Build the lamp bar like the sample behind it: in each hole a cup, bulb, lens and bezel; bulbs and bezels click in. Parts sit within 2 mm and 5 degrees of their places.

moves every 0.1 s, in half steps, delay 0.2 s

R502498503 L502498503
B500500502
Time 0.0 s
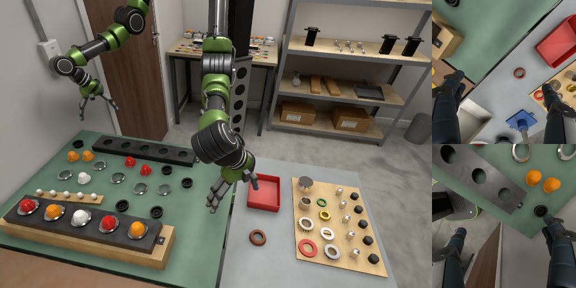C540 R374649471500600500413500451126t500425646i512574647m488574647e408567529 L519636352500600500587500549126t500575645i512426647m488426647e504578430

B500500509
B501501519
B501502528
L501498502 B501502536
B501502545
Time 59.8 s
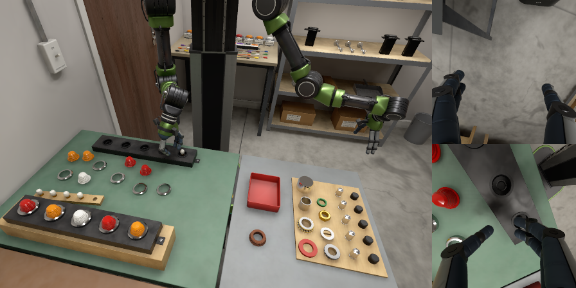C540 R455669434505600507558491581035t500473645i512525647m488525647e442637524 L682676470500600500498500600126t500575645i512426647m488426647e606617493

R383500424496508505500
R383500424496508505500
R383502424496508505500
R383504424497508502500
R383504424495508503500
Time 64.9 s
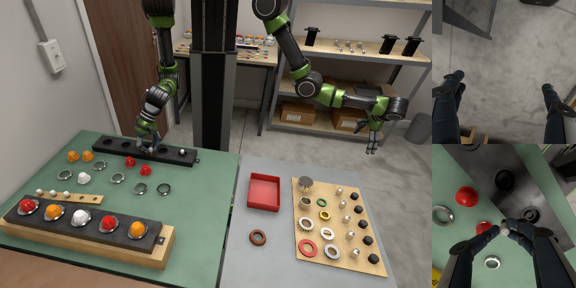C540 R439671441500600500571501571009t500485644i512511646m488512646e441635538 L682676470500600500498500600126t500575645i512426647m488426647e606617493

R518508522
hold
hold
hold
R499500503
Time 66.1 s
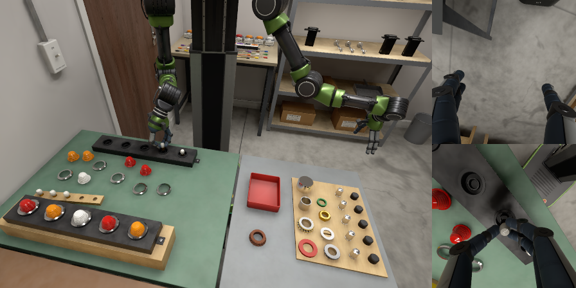C540 R446674448502600499571500571009t500485644i512511646m488512646e438634545 L682676470500600500498500600126t500575645i512426647m488426647e606617493

R498520501
R498514501t500506498m500493497
hold
hold
hold
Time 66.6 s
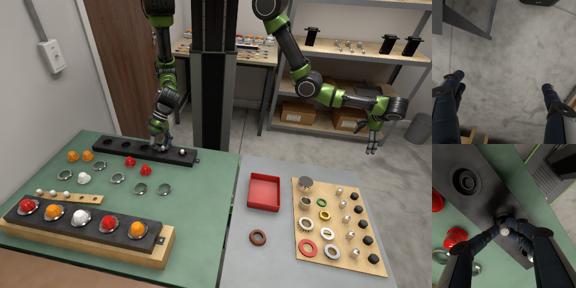C540 R446678448504600498570499571009t500485644i512511646m488512646e438633545 L682676470500600500498500600126t500575645i512426647m488426647e606617493

R497498502503500498500t500505498i500495498m500495498
R497494499508500498500t500502499i500498499m500498499
R496486498513500494500t500499500i500501500m500501500
R495480496516500495500t500498500i500502500m500502500
R495482496511500495500t500497500i500503500m500503500
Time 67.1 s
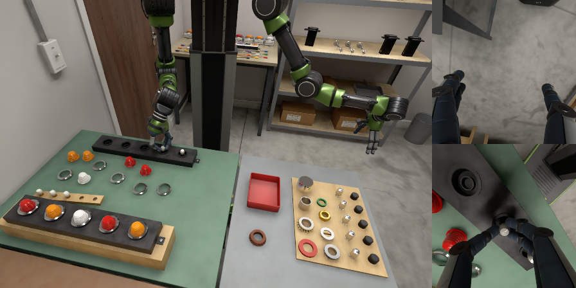C540 R445677448504600500570497571011t500484645i512511646m488512646e439634543 L682676470500600500498500600126t500575645i512426647m488426647e606617493

hold
R497494502503500498500t500499500
R498498504i500504500m500503500
hold
hold
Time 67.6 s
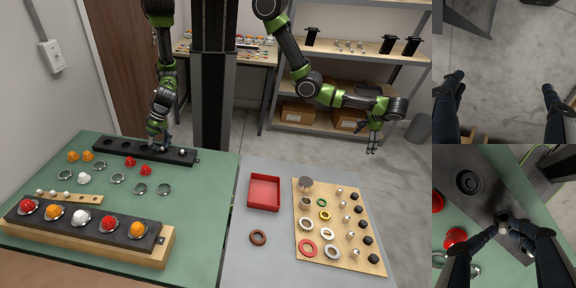C540 R445675447507600507570491570017t500481645i512515647m488515646e441635540 L682676470500600500498500600126t500575645i512426647m488426647e606617493

Rt500500501
Rt500503501i500495500m500496500
R498500501500502500500t500504500i500495500
Rt500505500i500495500m500496500
R498500501500500500500t500505500i500495500m500496500
Rt500505500i500495500m500496500
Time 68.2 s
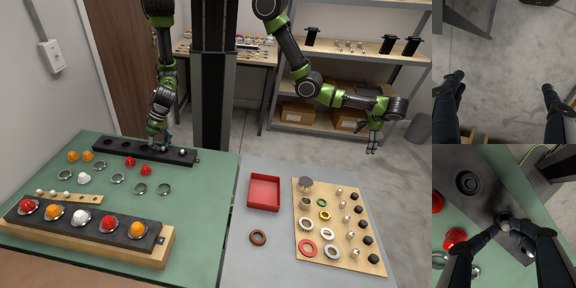C540 R445675447507600507571490570013t500484645i512514647m488514646e441635540 L682676470500600500498500600126t500575645i512426647m488426647e606617493

Rt500505500i500495500m500496500
Rt500503500i500498500m500495500
Rt500499500i500500499m500498500
Rt500505498i500495498m500497499
R498502501t500509496i500493497m500495497
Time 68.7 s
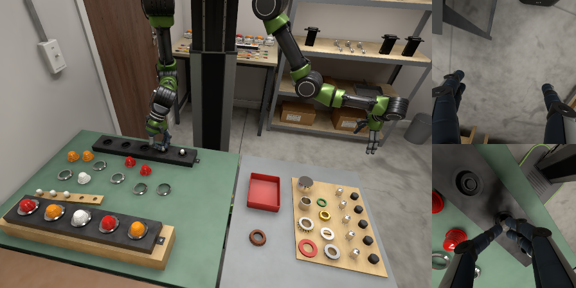C540 R445675447507600507570490570005t500488646i512510647m488510647e441635539 L682676470500600500498500600126t500575645i512426647m488426647e606617493

R499506503t500510496i500492497
R499510503t500508496m500494497
R499516503t500508496
R499522503t500509496i500491496m500492497
R499528503t500510496i500490496m500491497
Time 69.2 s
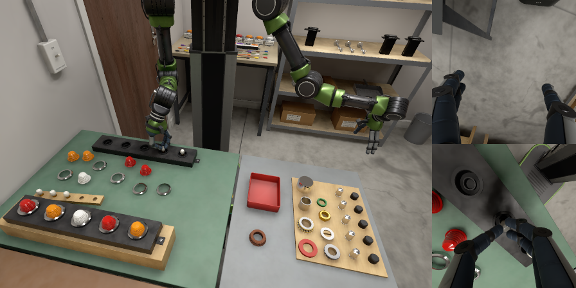C540 R445675447507600507570490570003t500490644i512510647m488511646e441635540 L682676470500600500498500600126t500575645i512426647m488426647e606617493

R499534503t500510496i500489496
R498536504
hold
R500528504
R500516504
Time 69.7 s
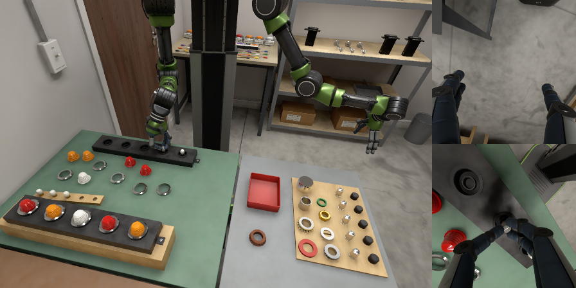C540 R445676447507600506570491570003t500492643i512511647m488512646e441635539 L682676471500600500498500600126t500575645i512426647m488426647e606617493

R500510504
hold
hold
hold
hold
